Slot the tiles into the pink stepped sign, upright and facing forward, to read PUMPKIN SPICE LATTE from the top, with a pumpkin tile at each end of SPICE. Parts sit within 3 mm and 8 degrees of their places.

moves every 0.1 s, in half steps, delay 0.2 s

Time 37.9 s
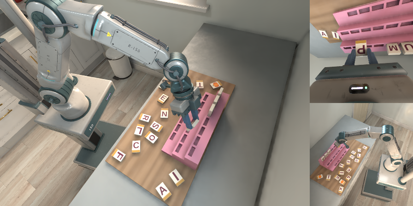C556 R527641318534586462561511578035e430552362

R527510514495488473500
R511512504497492484500
R503510499499496491500
R501506498499498496500
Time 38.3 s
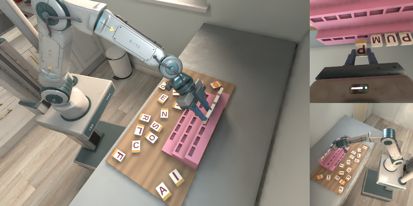C556 R536641323557573462554502584035e430553368

hold
hold
hold
hold
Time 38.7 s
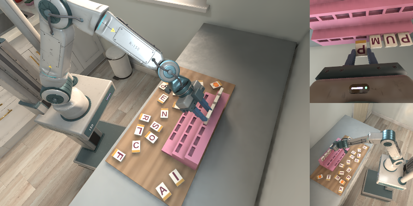C556 R536642323559571463553501585035e431553369

R500502500
R499508502
R499512502
R499512502
R501510503
R501512503
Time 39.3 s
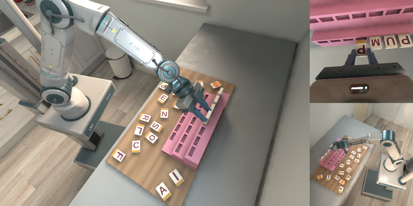C556 R536644323559571463553501585035e432554370

R502512501
R500512500
R498512499
R498512499
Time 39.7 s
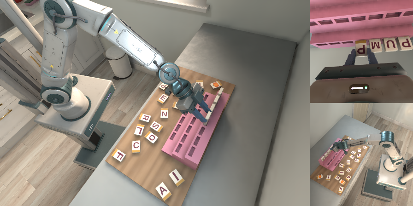C556 R536646324559571463553501585035e433555371

R500510500
hold
hold
R501502498500500500510
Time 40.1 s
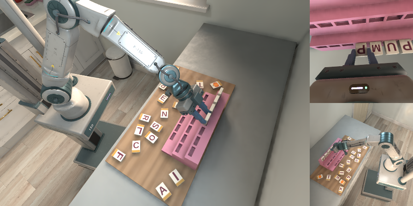C556 R536648324559571462553501585035e434556372

R499502497500500500505
hold
hold
R497498501
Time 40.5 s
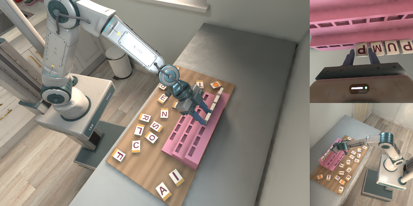C556 R536648323559571462553501585040e434556372

R492490504
R485482507
R480476510
R478480520508504503500
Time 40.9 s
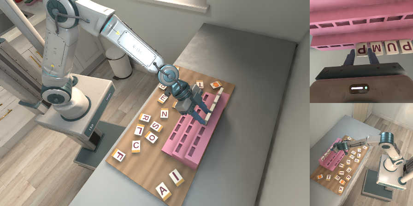C556 R534647324559571462553501585040e432554373

R479488539524512504500
R478500562542522507500
R475512593554530509500
R472522618557532512507
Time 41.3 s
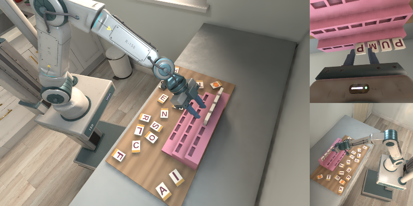C556 R530644331555578469560490580040e426550368

R470530630558532515500e498498482
R471534628556532516500e505502485
R471536626555534518500
R472536630555534518500
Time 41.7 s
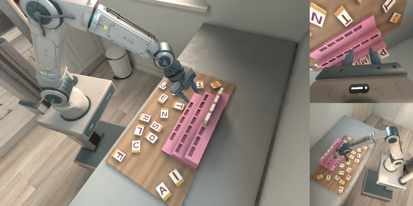C556 R524650356543590491577468555047e425549364

R474538631555532520500
R473540628556532522500
R476542625556532522500
R474542625557532525500
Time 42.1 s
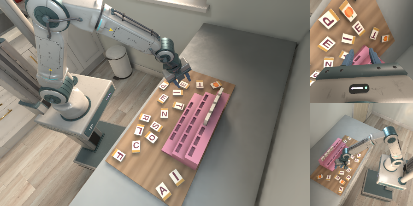C556 R519657382532593518591465522047e429552363

R475542623558532527500
R479542616558530527500
R484542598556528527500
R486536574549524524500
